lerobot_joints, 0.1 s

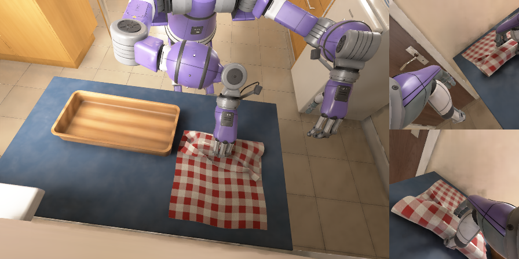R joints 133 16 -99 88 -124 83 -89, 635 -6 35, 8 -3 -100, 96 -25 8, 49, tips 16 12 124, 21 77 125, 4 75 125, -13 73 122. L joints 108 52 -48 91 70 -82 13, 623 262 109, 1 0 -100, -95 31 -1, 70, tips 15 -4 124, 21 -89 125, 4 -89 126, -13 -90 122. Torso joints 287. Base. Camera 874 -166 597, -48 12 -87, 15 99 5
{"right_j1.pos": 132.8, "right_j2.pos": 15.9, "right_j3.pos": -99.0, "right_j4.pos": 88.1, "right_j5.pos": -124.4, "right_j6.pos": 82.6, "right_j7.pos": -89.0, "right_grip.pos": 51, "right_thumb_x.pos": 15.8, "right_thumb_y.pos": 11.8, "right_thumb_z.pos": 124.5, "right_index_x.pos": 20.6, "right_index_y.pos": 76.7, "right_index_z.pos": 125.4, "right_middle_x.pos": 4.1, "right_middle_y.pos": 75.5, "right_middle_z.pos": 125.3, "right_ring_x.pos": -12.6, "right_ring_y.pos": 73.5, "right_ring_z.pos": 122.3, "left_j1.pos": 108.3, "left_j2.pos": 51.7, "left_j3.pos": -47.9, "left_j4.pos": 91.3, "left_j5.pos": 69.9, "left_j6.pos": -82.2, "left_j7.pos": 12.9, "left_grip.pos": 73, "left_thumb_x.pos": 14.8, "left_thumb_y.pos": -4.3, "left_thumb_z.pos": 124.4, "left_index_x.pos": 21.3, "left_index_y.pos": -88.9, "left_index_z.pos": 125.5, "left_middle_x.pos": 3.6, "left_middle_y.pos": -89.4, "left_middle_z.pos": 125.6, "left_ring_x.pos": -12.6, "left_ring_y.pos": -89.7, "left_ring_z.pos": 121.8, "t1.pos": 286.9, "forward.pos": 0.0, "left.pos": 0.0, "turn_left.pos": 0.0}

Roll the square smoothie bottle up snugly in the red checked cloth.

{"right_j1.pos": 132.7, "right_j2.pos": 15.9, "right_j3.pos": -98.2, "right_j4.pos": 86.8, "right_j5.pos": -122.1, "right_j6.pos": 82.5, "right_j7.pos": -90.7, "right_grip.pos": 36, "right_thumb_x.pos": 15.8, "right_thumb_y.pos": 27.8, "right_thumb_z.pos": 122.5, "right_index_x.pos": 20.3, "right_index_y.pos": 68.3, "right_index_z.pos": 123.9, "right_middle_x.pos": 4.2, "right_middle_y.pos": 71.4, "right_middle_z.pos": 124.6, "right_ring_x.pos": -12.2, "right_ring_y.pos": 69.8, "right_ring_z.pos": 121.9, "left_j1.pos": 108.3, "left_j2.pos": 51.7, "left_j3.pos": -47.9, "left_j4.pos": 91.3, "left_j5.pos": 69.9, "left_j6.pos": -82.2, "left_j7.pos": 12.9, "left_grip.pos": 73, "left_thumb_x.pos": 14.8, "left_thumb_y.pos": -4.1, "left_thumb_z.pos": 123.9, "left_index_x.pos": 21.3, "left_index_y.pos": -88.9, "left_index_z.pos": 125.5, "left_middle_x.pos": 3.6, "left_middle_y.pos": -89.5, "left_middle_z.pos": 125.6, "left_ring_x.pos": -12.6, "left_ring_y.pos": -89.9, "left_ring_z.pos": 121.8, "t1.pos": 286.8, "forward.pos": 0.0, "left.pos": 0.0, "turn_left.pos": 0.0}
